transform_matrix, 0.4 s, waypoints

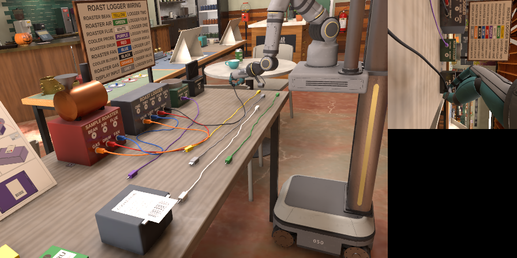R 440 142 81, 49 -54 -68, 86 43 29, 3, tips 13 28 104, 13 49 105, 5 37 54. Base. Camera -44 1530 448, 43 -82 -37, -90 -43 -8
matrix: -0.139 0.858 0.495 0.440 0.729 0.427 -0.536 0.142 -0.671 0.286 -0.685 0.081; gripper: 0.003; thumb: 0.013 0.028 0.104; index: 0.013 0.049 0.105; middle: 0.005 0.037 0.054
base: 0.000 0.000 0.000

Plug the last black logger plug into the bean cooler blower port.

matrix: -0.305 0.639 0.706 0.477 0.616 0.698 -0.365 0.171 -0.726 0.323 -0.607 0.079; gripper: 0.000; thumb: 0.015 0.041 0.100; index: 0.015 0.037 0.100; middle: 0.005 0.038 0.053
